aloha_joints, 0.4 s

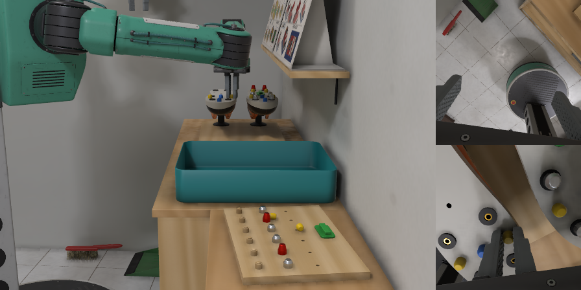R joints 81 24 -80 83 -99 95 23, 659 -92 157, 0 -1 -100, 57 -82 1, 13. L joints 143 53 -125 94 120 -98 34, 552 373 437, 0 0 -100, 0 -100 0, 110. Torso joints 609. Base. Camera -349 -1545 431, 53 81 -24, 84 -55 0
[2.495, 0.923, -2.180, 1.638, 2.090, -1.713, 0.585, 1.00, 1.421, 0.416, -1.396, 1.444, -1.730, 1.665, 0.398, 0.11, 0.609, 0.000, 0.000, 0.000]

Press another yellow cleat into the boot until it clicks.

[2.493, 0.923, -2.180, 1.637, 2.090, -1.712, 0.585, 1.00, 1.421, 0.416, -1.396, 1.441, -1.730, 1.666, 0.395, 0.25, 0.609, 0.000, 0.000, 0.000]
